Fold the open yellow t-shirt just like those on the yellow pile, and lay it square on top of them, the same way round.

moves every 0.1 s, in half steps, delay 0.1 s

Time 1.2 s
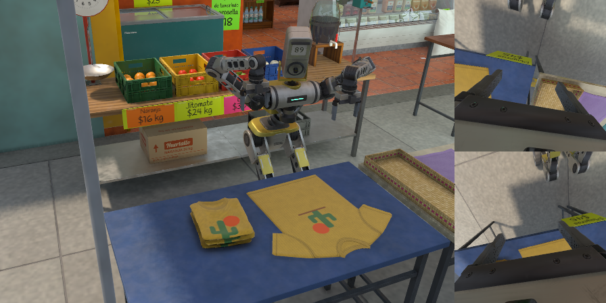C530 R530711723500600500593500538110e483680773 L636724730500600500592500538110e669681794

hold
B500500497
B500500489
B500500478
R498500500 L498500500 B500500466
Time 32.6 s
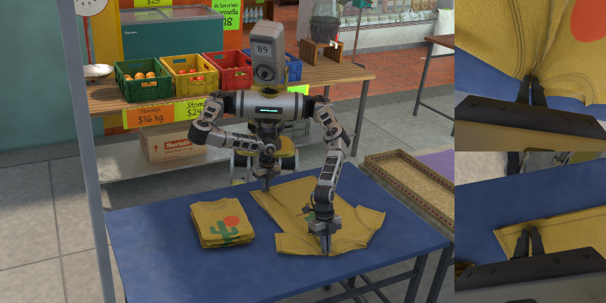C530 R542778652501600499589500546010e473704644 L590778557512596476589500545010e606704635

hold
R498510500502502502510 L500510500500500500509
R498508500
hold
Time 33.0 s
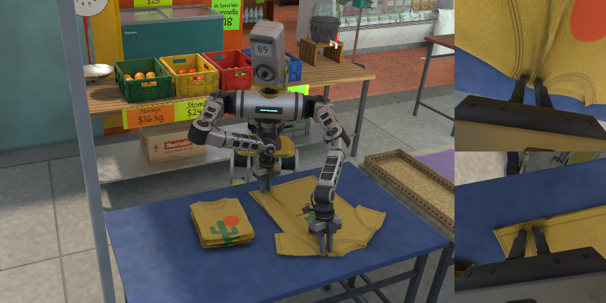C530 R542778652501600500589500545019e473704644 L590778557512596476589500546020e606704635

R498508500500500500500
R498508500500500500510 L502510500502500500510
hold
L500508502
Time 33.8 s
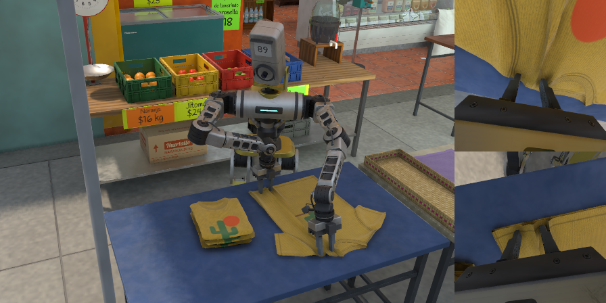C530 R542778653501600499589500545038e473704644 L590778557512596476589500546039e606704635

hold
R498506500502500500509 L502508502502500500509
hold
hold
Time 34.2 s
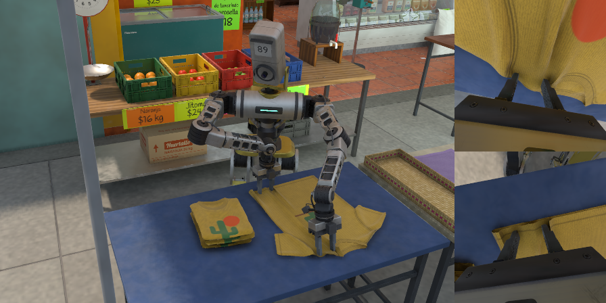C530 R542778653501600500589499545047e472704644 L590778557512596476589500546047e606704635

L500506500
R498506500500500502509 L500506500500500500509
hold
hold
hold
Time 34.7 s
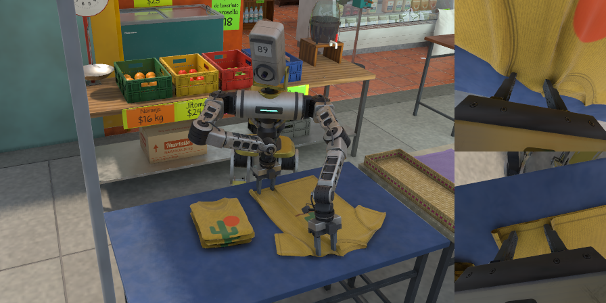C530 R542778653500600499589500545055e473704644 L590778557512596476589500546056e606704635

R498504500
hold
R498500500e500490498 L502500502
R498492500e498490500 L502492502
R498478500500500500497e496486500 L502478500500500500497
R500466500 L500464498
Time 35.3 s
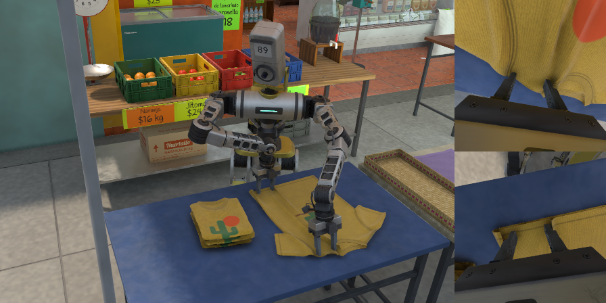C530 R542777653500600500589500545056e472702644 L591776557512596477589500546056e607702635

R500462500500500500497 L500462500500500500497
R500464500 L500464500
R500472500 L500472500
R500486500
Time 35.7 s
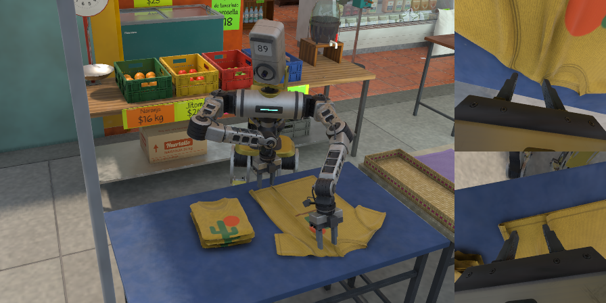C530 R542769653501600500589500545050e471698644 L591768557512596476589500546050e608697636

L500498500
hold
hold
R498502498500496500500 L494500500500502500500
R496502496500490500500 L486500498500504500500
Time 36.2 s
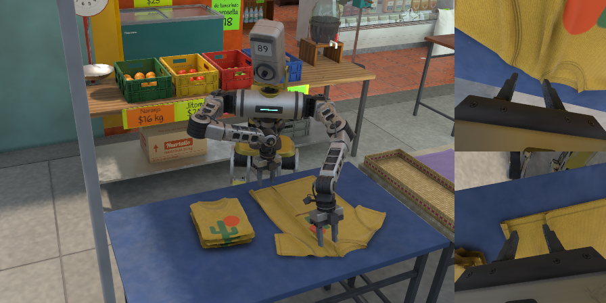C530 R542768653500600500589500545050e471698644 L591768557512596476589500546050e608697636

R494500492500482500500 L478500499498506498500
R490500490500476500500 L474502499496506498500
R488500488500472500500 L468500497496508498500
R488500486500468500500 L462500495496510500500
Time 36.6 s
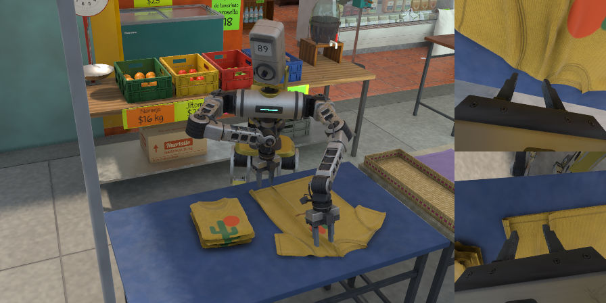C530 R540768651501600500583500556050e470698644 L586768557512596475591500542050e606697635

R488500486500466500500 L460502495494510500500
R488502486500464500500 L464502497494510498500
R488502486500464500500 L466500497496510498500
R488502488500466500500 L466500495496510498500
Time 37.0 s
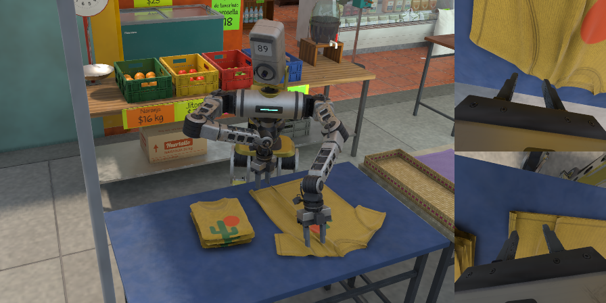C530 R538768648501600500566500575050e467698645 L578768556511595470593501536050e602697635

R490502490500466502500 L468502495494510500500
R490502490500464502500e494492502 L470502497494510500500
R490502490500464500500 L472500497496510498500
R490500490500466500500 L472500497496512498500
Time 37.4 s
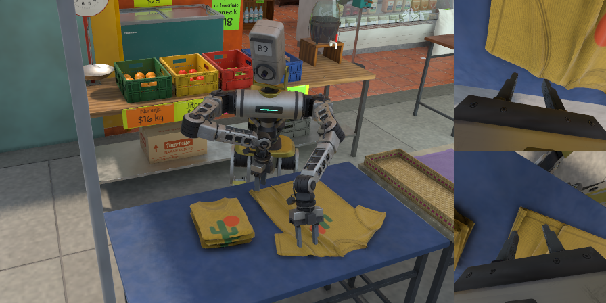C530 R535769646500600500545500589050e465697646 L572768555509594466596501529050e599698635

R490502490500466500500 L474502497494510498500
R492502490500466500500 L476504497494510498500
R490504492500464500500 L476502495496510500500
R490504492500464500500 L478504497496510500500
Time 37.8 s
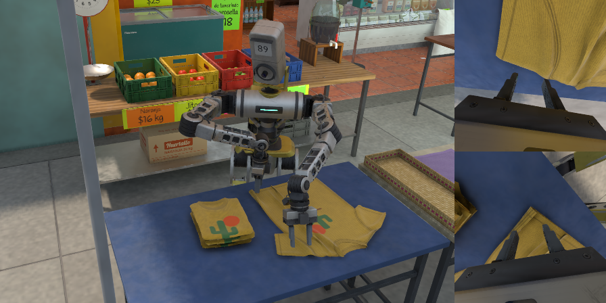C530 R533769644500600500520500598050e463697647 L566768554508592462598501521050e596698635

R492504494500466500500 L480504497494510498500
R494504494500466500500 L482504497494510498497
R492504494498464500500 L482504497496510498497
R492504494498464500500 L484506494496510500497
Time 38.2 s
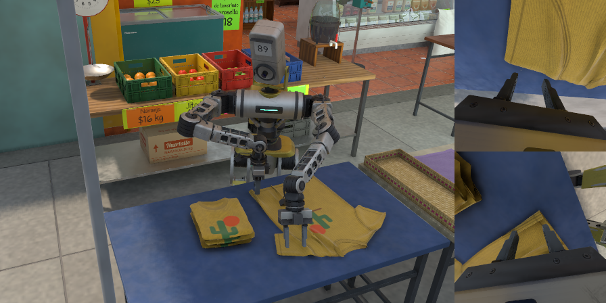C530 R531770642500600500491500600050e461698647 L561769553505590458599500513047e594699635

R494504496500466500500 L484506494496510500500
R494506496500466500500e496496502 L488506494494510498500
R494510496500470500500 L488508496494510498500
R494514498500476500500 L490514496496508500500
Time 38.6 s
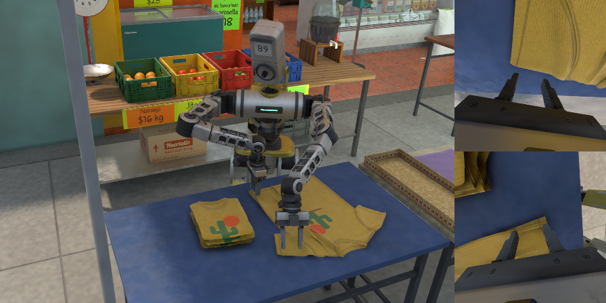C530 R529771641500600500465500594050e460698648 L558771552503589454600500505047e593701635

R496526498500486500500 L494526496
R498538498 L496536498
R500534500 L498532498
R500522500500500500497 L498520500
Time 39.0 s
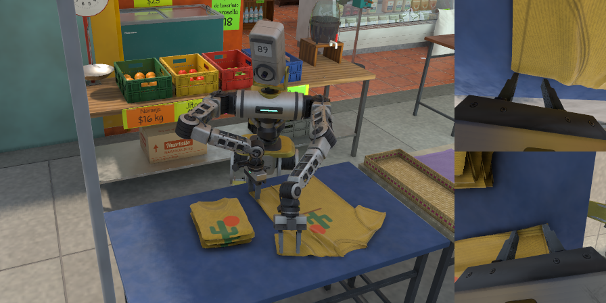C530 R529777641500600500457500590050e460701648 L557776551501588453600500502047e591706636

R500512502 L500510500
hold
hold
hold
hold
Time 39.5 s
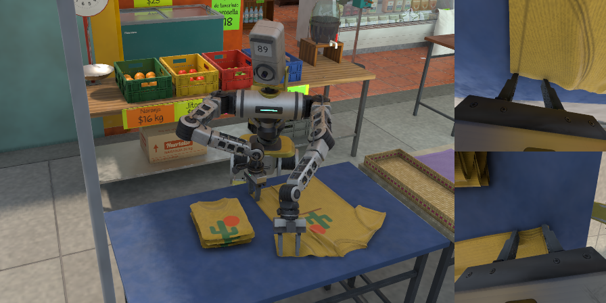C530 R529778641500600500457500590047e460702648 L556777551501588453600500502047e591706636

R500510498498502500496 L500508500502500500496
R500510496498502500490 L502508500502500500490
R502508494
R502510492498502500494 L502508502502500500496
R502510490
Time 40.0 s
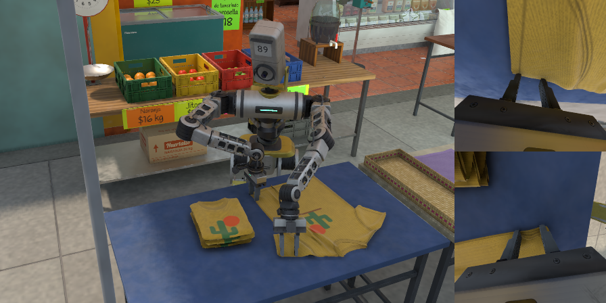C530 R529778641500600501457499590034e461702648 L557777551501588453600500502035e591706636

R502508490498500500494 L504508502502500500494
hold
R502510492498502500495 L504508502502500500496
R502510490
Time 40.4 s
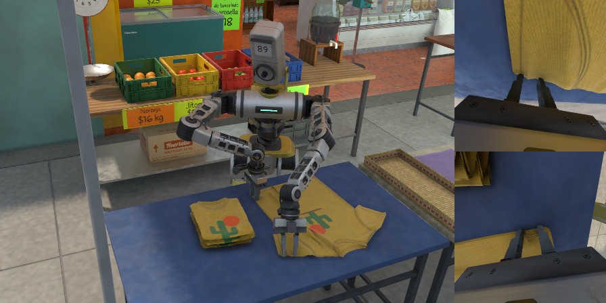C530 R529778640500600501457499590026e461702647 L557777551501588453600500502026e591706636

R502508490498502500493 L504508500500500500494
hold
R502510492498500500494 L502508500502500500496
R502510490 L504508500
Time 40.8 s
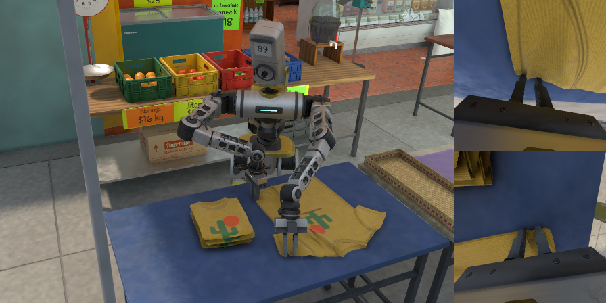C530 R529778640500600501457499590017e461702647 L558777551501588452600500502017e592706636

R502510490498502500493 L502508500502500500494
R504510490 L504508500
R504510490496500498495 L502508502502500500497
R504510488496500498500 L504508502
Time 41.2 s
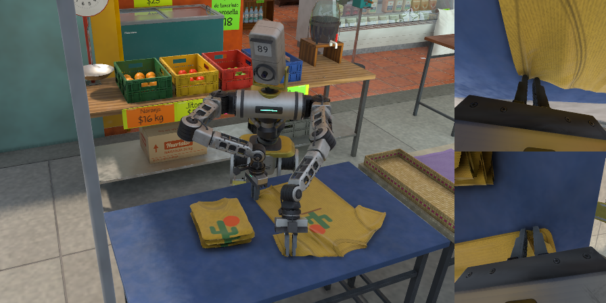C530 R530778639499600501457499591011e462702647 L558777551501588453600500502008e592706636

R502510488498502500495 L502508500502500500495
R502510488498502500495 L504508500
R502510490
hold
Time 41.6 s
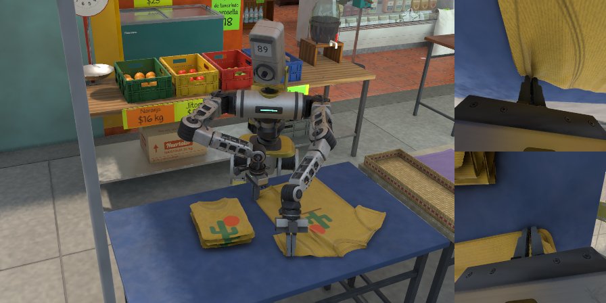C530 R530778638500600501457499590006e462702647 L558777551501588453600500502003e593706636

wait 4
R502504492 L504502500
R502496494 L502494502
R504486498496502500490 L502480502500498500500
R504474502496502500500 L500466504
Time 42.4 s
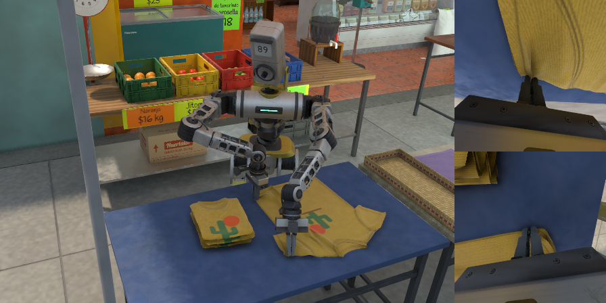C530 R530778638500600500458500591004e462701647 L558776551501589454600500502003e594704635

R504468504496500500500 L500456504498496502500
R502466504496498504500 L502454504
R502468502496498506500e508470498 L510452506498498504500
R504470502498496506500 L514452508498498506500
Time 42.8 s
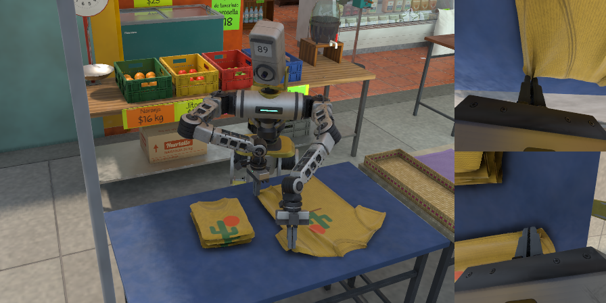C530 R531772638499600498458502591003e462698647 L559768552501588453600501504003e596698635

R502470500498496506500 L520452509498496506500
R502470500498498506500 L520454511498496506500
R502470502496498506500 L522454511496496506500
R502470502496496506500 L520456509496496506500
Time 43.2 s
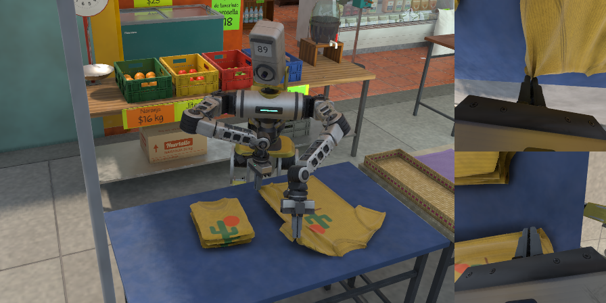C530 R532765638495600496455501590003e465693646 L562758554499587451600505506003e605689636

R502468500498496504500 L520456509498496506500
R502468500498496504500 L518456509498496506500
R502466500496496506500 L520454511496496504500e528464515
R502466502496494506500 L522456511496496504500e529464517
